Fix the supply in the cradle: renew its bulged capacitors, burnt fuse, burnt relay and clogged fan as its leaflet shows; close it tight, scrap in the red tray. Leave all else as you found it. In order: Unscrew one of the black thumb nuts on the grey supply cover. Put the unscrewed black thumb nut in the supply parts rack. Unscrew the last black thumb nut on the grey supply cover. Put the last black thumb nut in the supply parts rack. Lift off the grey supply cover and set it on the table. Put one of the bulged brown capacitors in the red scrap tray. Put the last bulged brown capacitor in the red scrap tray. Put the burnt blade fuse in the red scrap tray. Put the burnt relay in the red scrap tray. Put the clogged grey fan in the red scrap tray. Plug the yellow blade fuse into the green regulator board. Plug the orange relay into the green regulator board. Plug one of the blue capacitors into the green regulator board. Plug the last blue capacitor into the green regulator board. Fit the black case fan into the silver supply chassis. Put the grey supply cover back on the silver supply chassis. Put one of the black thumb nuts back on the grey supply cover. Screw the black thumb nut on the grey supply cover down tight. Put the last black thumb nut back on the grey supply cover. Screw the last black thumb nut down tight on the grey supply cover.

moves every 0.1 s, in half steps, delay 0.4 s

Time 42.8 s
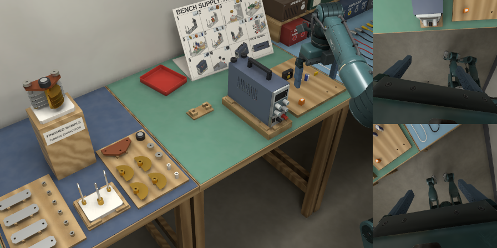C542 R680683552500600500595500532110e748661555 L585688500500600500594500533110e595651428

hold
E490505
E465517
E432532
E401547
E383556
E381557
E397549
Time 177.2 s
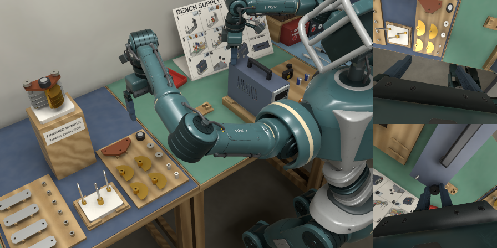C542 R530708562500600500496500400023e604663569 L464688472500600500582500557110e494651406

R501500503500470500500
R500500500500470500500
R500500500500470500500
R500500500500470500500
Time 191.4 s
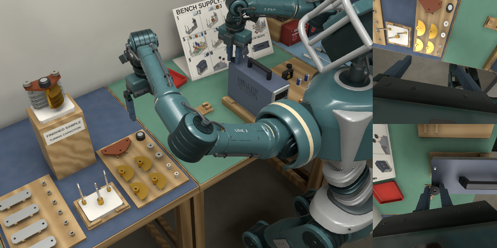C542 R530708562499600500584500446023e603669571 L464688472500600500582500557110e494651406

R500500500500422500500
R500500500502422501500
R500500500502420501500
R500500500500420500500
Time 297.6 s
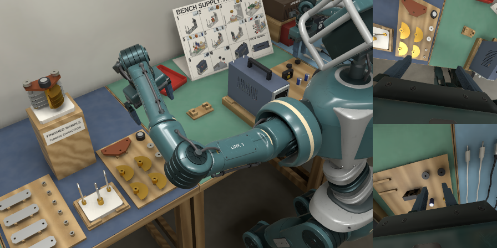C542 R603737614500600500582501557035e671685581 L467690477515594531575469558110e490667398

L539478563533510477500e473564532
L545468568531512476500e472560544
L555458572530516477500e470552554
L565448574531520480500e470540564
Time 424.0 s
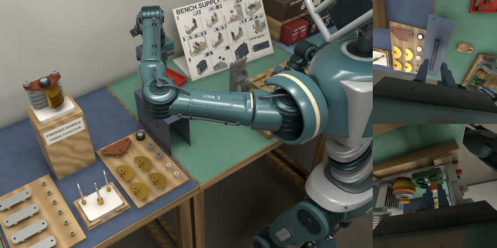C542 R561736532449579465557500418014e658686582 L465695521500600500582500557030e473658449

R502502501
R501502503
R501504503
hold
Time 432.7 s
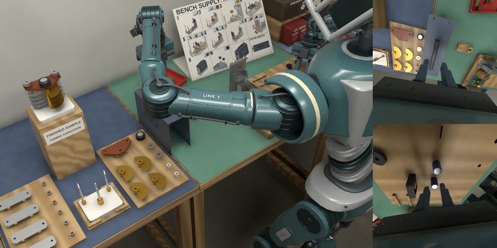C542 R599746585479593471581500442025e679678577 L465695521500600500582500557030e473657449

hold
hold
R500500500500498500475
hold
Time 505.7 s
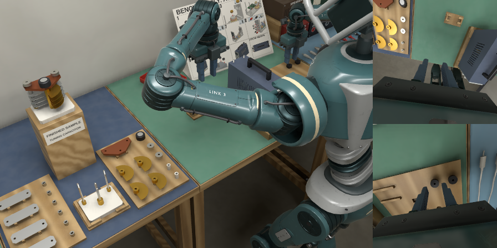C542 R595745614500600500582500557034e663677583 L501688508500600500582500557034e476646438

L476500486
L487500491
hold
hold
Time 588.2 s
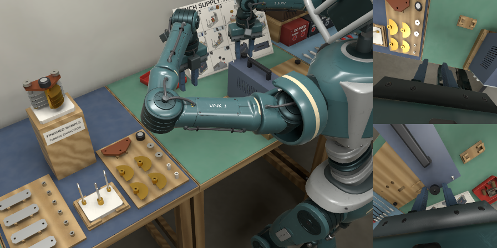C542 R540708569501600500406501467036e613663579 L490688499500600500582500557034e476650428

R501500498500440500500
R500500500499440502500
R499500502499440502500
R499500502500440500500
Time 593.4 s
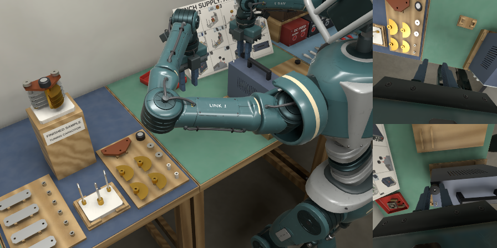C542 R540708569501600499565499424023e613664579 L490688499500600500582500557034e476650428

R500500500500530500500
R500500500500530500500
R500500500501530498500
R500500500501530498500
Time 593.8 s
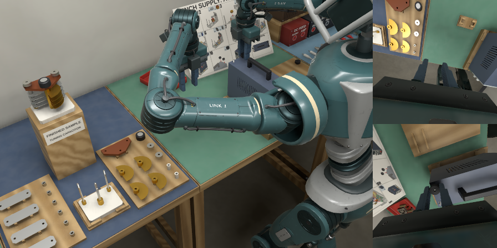C542 R540708569501600499546499411023e613664579 L490688499500600500582500557034e476650428

R500500500500530500500
R500500500500530500500
R500500500500532500500
R500500500500532500500
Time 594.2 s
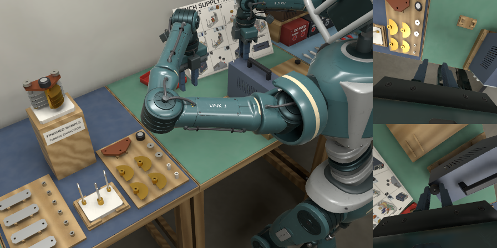C542 R540708569501600499525499403023e613664579 L490688499500600500582500557034e476650428

R500500500502530501500
R502500501503530499500
R502500501501530498500
R500500500501530498500
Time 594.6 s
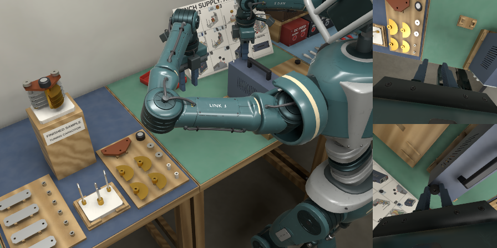C542 R540708569501600499501499400023e613664579 L490688499500600500582500557034e476650428

R500500500500526500500
R500500500500514500500
hold
hold
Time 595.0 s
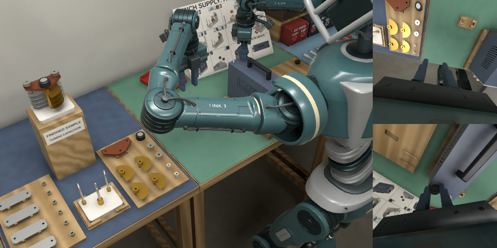C542 R540708569501600500478500402023e613664579 L490688499500600500582500557034e476650428

R500500500500510500500
R502500501500538500500
R502502501501562498500
R502502501501572498500
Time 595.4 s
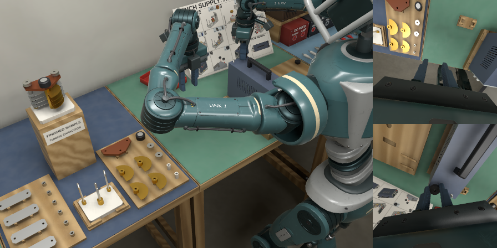C542 R540708569501600500472500404023e613664579 L490688499500600500582500557034e476650428

R500500500501574498500
R500500500501574498500
R500500500503574499500
R500500500503574499500
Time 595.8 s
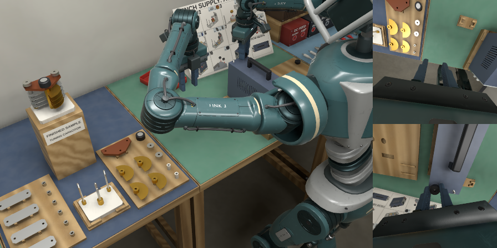C542 R540708569501600499437500422023e613664579 L490688499500600500582500557034e476650428

R500500500501574498500
R500500500501574498500
R500500500500574500500
R500500500500574500500
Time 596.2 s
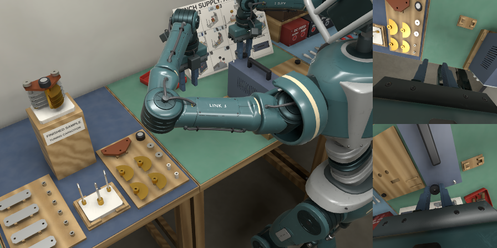C542 R540708569501600500405501468023e613664579 L490688499500600500582500557034e476650428

R500500500500574500500
R500500500501574498500
R500500500501574498500
R500500500501564498500
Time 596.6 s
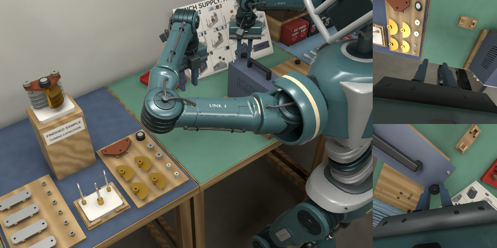C542 R540708569501600500403501523023e613663579 L490688499500600500582500557034e476650428

R500500500500538500500
hold
hold
R500500500500500500515
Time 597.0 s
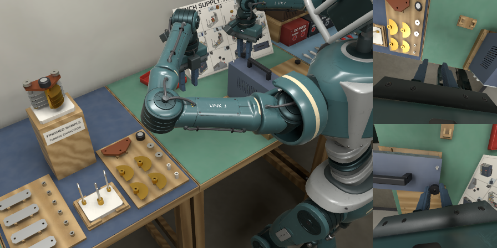C542 R541708569502600500427501568022e613663579 L490688499500600500582500557034e476650428

R500500500500500500514
hold
hold
hold
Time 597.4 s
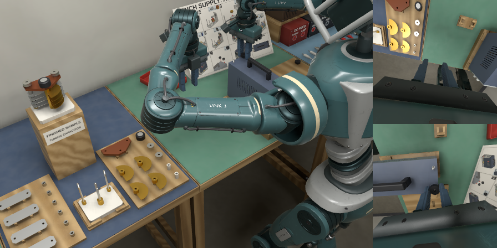C542 R541708569501600499431501572025e613663579 L490688499500600500582500557034e476650428

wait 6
R500500500500494500500
R500500500500474500500
R500500500500456500500
R500500500500450500500
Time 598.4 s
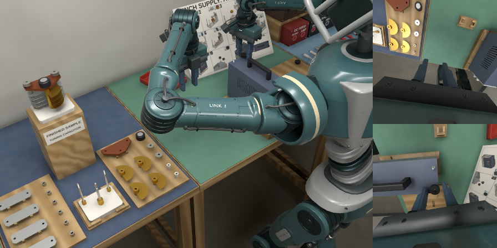C542 R541708569501600499431501572036e613663579 L490688499500600500582500557034e476650428

R500500500500450500500
R498500499499450502500
R498500499497450501500
R500500500500450500500
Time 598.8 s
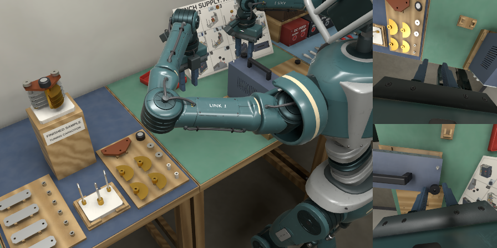C542 R541708569502600500414501551036e613663579 L490688499500600500582500557034e476650428

R501500498500450500500
R503500499500456500500
R502500501500474500500
hold
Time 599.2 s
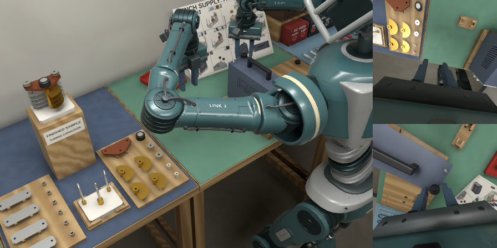C542 R540708569501600500401501514036e613663579 L490688499500600500582500557034e476650428

hold
hold
R498500499
hold
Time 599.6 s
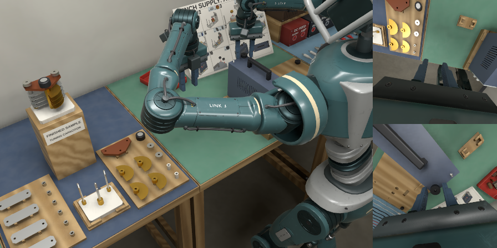C542 R540708569501600500400501493036e613663579 L490688499500600500582500557034e476650428

hold
R499500502500500500464
hold
R500500500
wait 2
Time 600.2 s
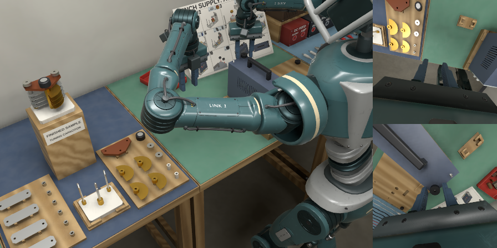C542 R540708569501600500400501493036e613663579 L490688499500600500582500557034e476650428

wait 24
R500500500500502500500
R500500500500510500500
R500500500500518500500
R500500500500522500500
R500500500500520500500
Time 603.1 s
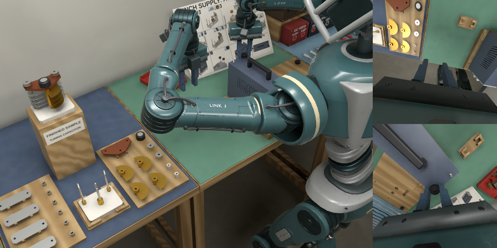C542 R540708569501600500400501493023e613663579 L490688499500600500582500557034e476650428

R500500500500520500500
R500500500500520500500
R500500500500514500500
R500500500500510500500
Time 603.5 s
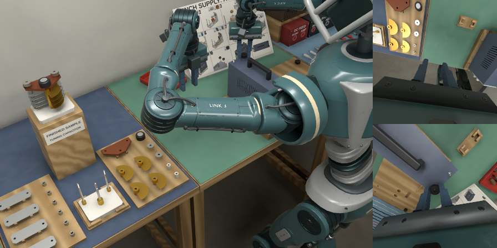C542 R540708569501600500400501505023e613663579 L490688499500600500582500557034e476650428

R500500500500508500500
R500500500500508500500
R500500500500508500500
R500500500500508500500
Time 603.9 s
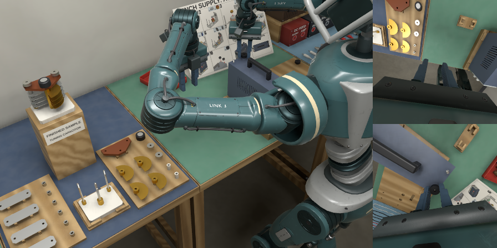C542 R540708569501600499401501516023e613663579 L490688499500600500582500557034e476650428

R500500500501508498500
R500500500501508498500
R500500500500508500500
R500500500500514500500
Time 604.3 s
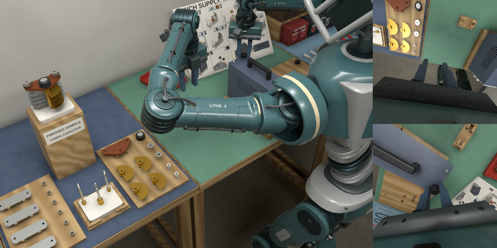C542 R540708569501600499402501521023e613663579 L490688499500600500582500557034e476650428

R500500500500518500500
R500500500500520500500
R500500500500520500500
R500500500501520498500
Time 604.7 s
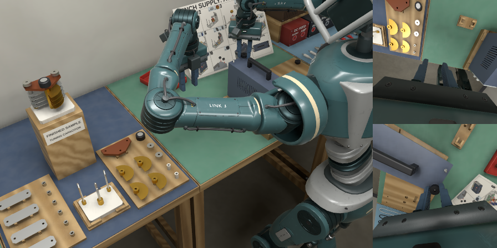C542 R540708569501600500404501527022e613663579 L490688499500600500582500557034e476650428

R500500500501518498500
R500500500500514500500
R500500500498510499500
R500500500498508499500
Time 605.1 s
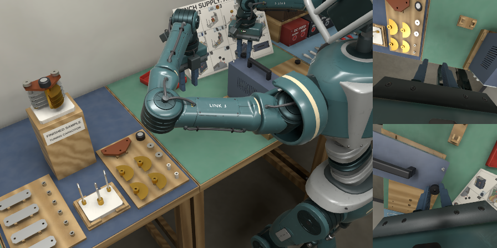C542 R540708569501600500409501540022e613663579 L490688499500600500582500557034e476650428

R500500500500508500500
R500500500500508500500
R500500500500508500500
R500500500500508500500
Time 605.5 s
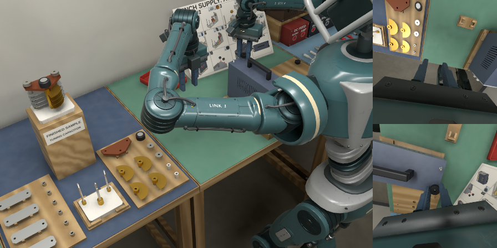C542 R540708569501600499412501548022e613663579 L490688499500600500582500557034e476650428

R500500500500508500500
R500500500500508500500
R500500500500508500500
R500500500500508500500
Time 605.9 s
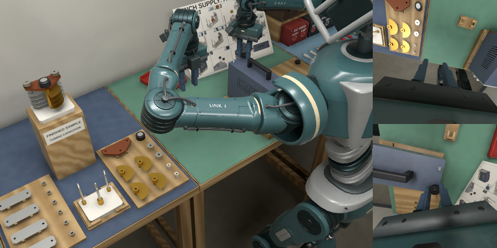C542 R540708569501600499415501552022e613663579 L490688499500600500582500557034e476650428

R500500500500508500500
R500500500500508500500
R500500500501508498500
R500500500501508498500
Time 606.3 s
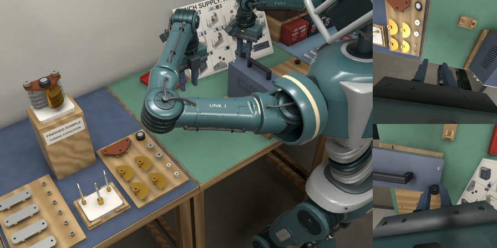C542 R540708569501600499417501556022e613663579 L490688499500600500582500557034e476650428

R500500500500508500500
R500500500500508500500
R500500500500498500500
hold
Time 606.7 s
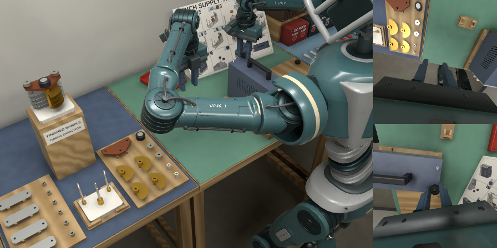C542 R540708569501600500420501560022e613663579 L490688499500600500582500557034e476650428

hold
hold
hold
R500500500500500500515
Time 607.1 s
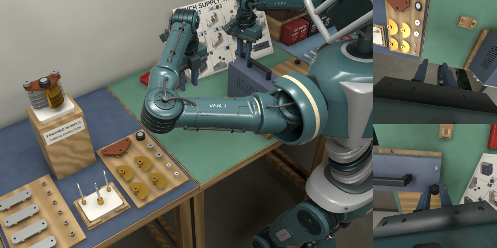C542 R540708569501600500421501561022e613663579 L490688499500600500582500557034e476650428

hold
hold
hold
hold
hold
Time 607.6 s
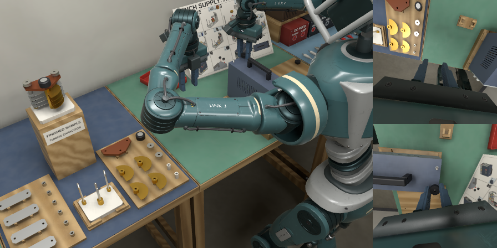C542 R540708569501600500421501561028e613663579 L490688499500600500582500557034e476650428

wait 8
R500500500500500500463
hold
hold
hold
hold
hold
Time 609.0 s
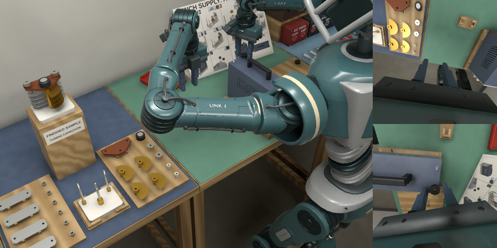C542 R540708569501600500421501561032e613663579 L490688499500600500582500557034e476650428

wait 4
R500500500500506500500
R500500500500510500500
R500500500500514500500
R500500500500516500500
R500500500500512500500
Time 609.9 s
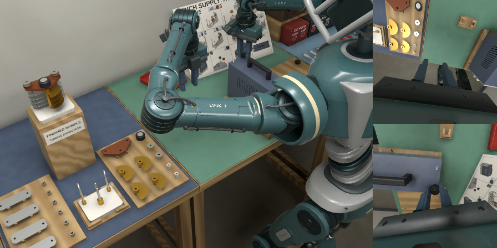C542 R540708569501600500421501561022e613663579 L490688499500600500582500557034e476650428

R500500500500508500500
R500500500500508500500
hold
R500500500500506500500
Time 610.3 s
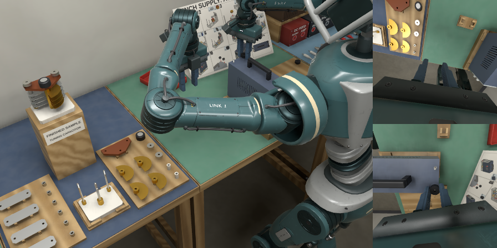C542 R540708569501600500427501568022e613663579 L490688499500600500582500557034e476650428

R500500500500508500500
R500500500500510500500
R500500500500514500500
R498500499500516500500
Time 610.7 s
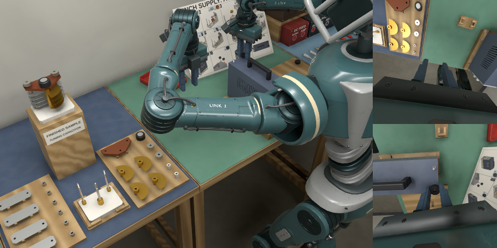C542 R540708569501600500429501571022e613663579 L490688499500600500582500557034e476650428

R498500499501514498500
R500500500500514500500
R500500500500516500500
R500500500500516500500
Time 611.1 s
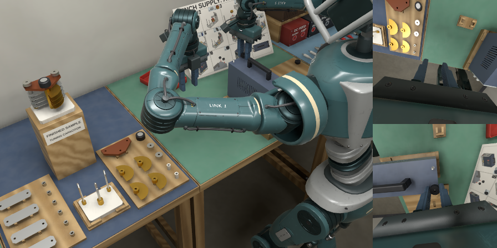C542 R540708569501600500435501576022e613663579 L490688499500600500582500557034e476650428

R499500502500516500500
R499500502500516500500
R499500502500514500500
R500500500500510500500
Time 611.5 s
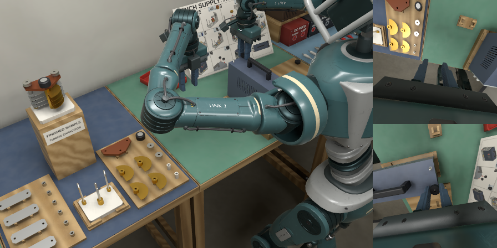C542 R540708569501600500443501582022e613663579 L490688499500600500582500557034e476650428

hold
hold
hold
R499500502500502500515
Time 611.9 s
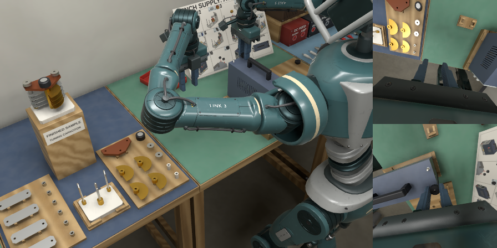C542 R540708569501600500451501587022e613663579 L490688499500600500582500557034e476650428

R499500502500500500512
hold
hold
hold
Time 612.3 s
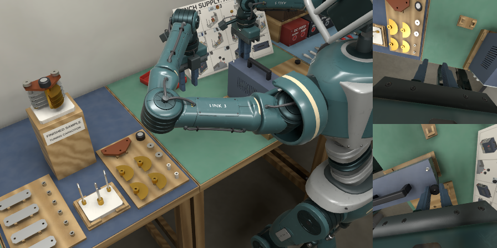C542 R540708569501600499452501588022e613663579 L490688499500600500582500557034e476650428

hold
R502488501
R502476501500498500500
R505470503502492501500
R512470508502488501500
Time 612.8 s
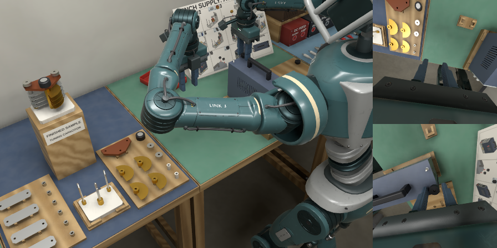C542 R540708569501600500452501588034e613663579 L490688499500600500582500557034e476650428

R525472520500480500500
R536478529500472500500
R544490535500466500500
R547498537500464500500
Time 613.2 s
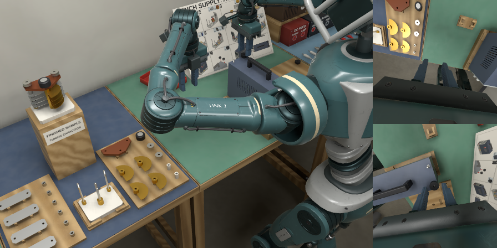C542 R542702570500600500448500585034e615660579 L490688499500600500582500557034e476650428

R549510539498464499500
R549520539498464499500
R548528540500464500500
R549530539500464500500
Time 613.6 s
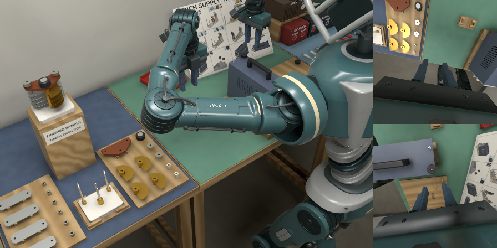C542 R551699577500600500429500570034e624660582 L490688499500600500582500557034e476650428

R552532541500464500500
R552530541501464498500
R552530538501464498500
R553530536500464500500
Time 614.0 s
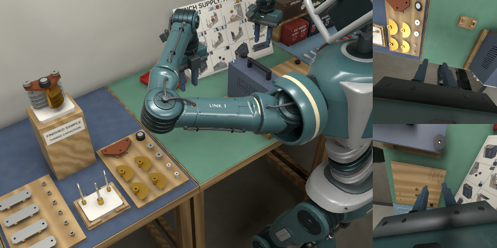C542 R561705586500600500412500548034e635663585 L490688499500600500582500557034e476650427

R553528539500464500500
R555528540500464500500
R550530540500464500500
R549532539500464500500
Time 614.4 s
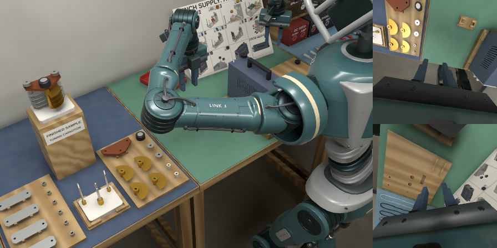C542 R573711595500600500402500522034e646667586 L490688499500600500582500557034e476650427

R550530540500464500500
R552528541500464500500
R550530540500464500500
R550534540500464500500
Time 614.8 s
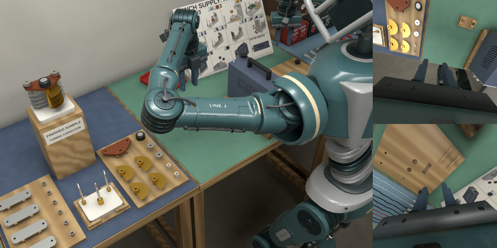C542 R584718604500600500400500494034e656670585 L490688499500600500582500557034e476650427

R550542540500464500500
R546548542500464500500
R540552537501468498500
R533554530503474499500
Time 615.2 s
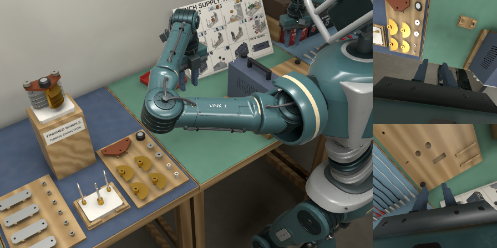C542 R596725613500600500406500467034e664672583 L490688499500600500582500557034e476650427

R522552518502486501500
R512550508500496500500
R503540502
R500530500
